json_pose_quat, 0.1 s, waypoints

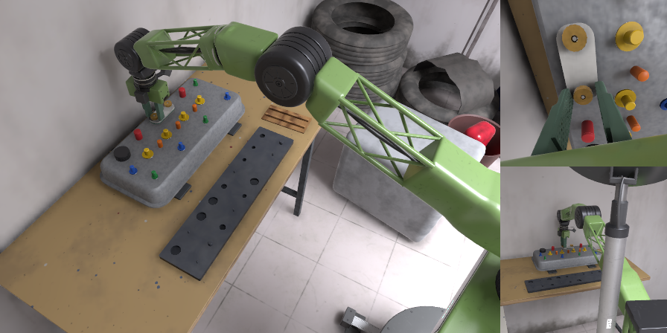R 1120 242 107, 0 -1 -100, -93 -38 0, 32. Camera 302 666 933, 44 -46 -77, -72 -70 0
{"arm": {"position": [1.120, 0.242, 0.107], "rotation": [0.004, 0.830, -0.558, 0.002], "gripper": 0.032}}

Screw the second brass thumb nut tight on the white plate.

{"arm": {"rotation": [0.003, 0.937, -0.348, 0.003], "gripper": 0.013}}
